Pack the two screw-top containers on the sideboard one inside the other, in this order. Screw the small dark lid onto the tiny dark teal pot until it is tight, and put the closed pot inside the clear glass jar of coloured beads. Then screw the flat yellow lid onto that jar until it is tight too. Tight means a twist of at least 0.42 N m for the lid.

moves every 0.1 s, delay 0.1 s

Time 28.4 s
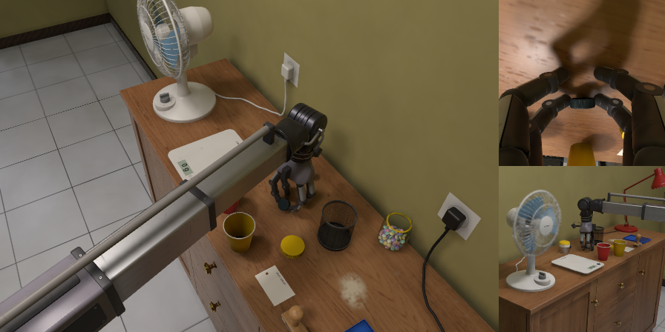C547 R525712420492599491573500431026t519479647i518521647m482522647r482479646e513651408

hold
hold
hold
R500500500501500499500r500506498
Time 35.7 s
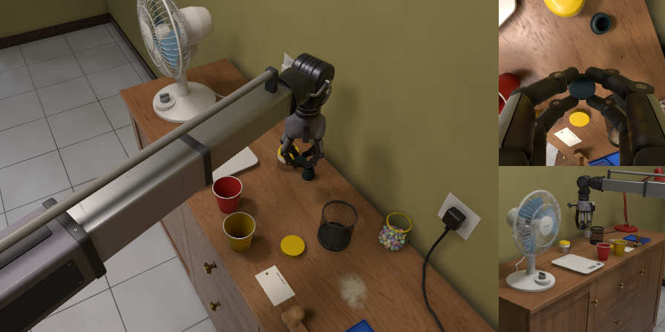C547 R532683431500600500599500514005t519490645i518512645m482512645r482488645e516621415

R517500526501448500500
R516500524500451500500
R513500520500460500500
R509500514500471500500
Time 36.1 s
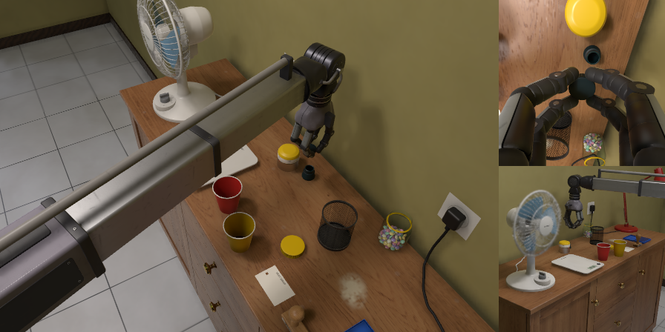C547 R539683441500600500567500575005t519490645i518512645m482512645r482488645e523621424

R505500507500484500500
hold
R500500500
hold
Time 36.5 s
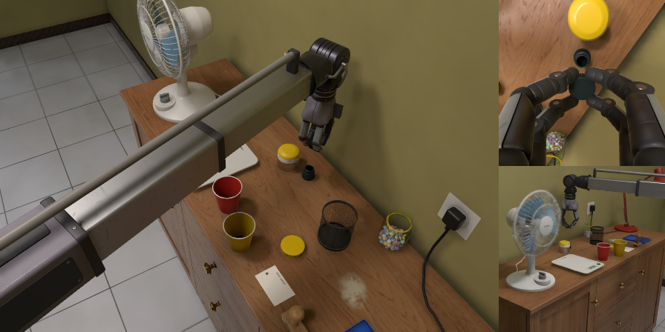C547 R541683444500600500550501586005t519490645i518512645m482512645r482488645e524621426

R500501500
R500505500e499505499
R500512500e499512499
R500521500e499519500
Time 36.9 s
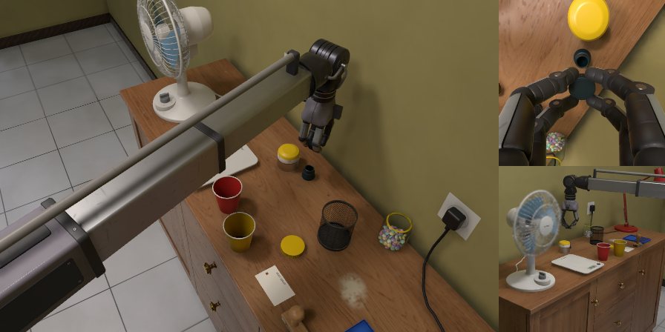C547 R541685444500600500551500586005t519490645i518512645m482512645r482488645e524623426

R500528500e499523500
R500531500e499525500
R500530500500499500500e499523500
R500529500e499523500
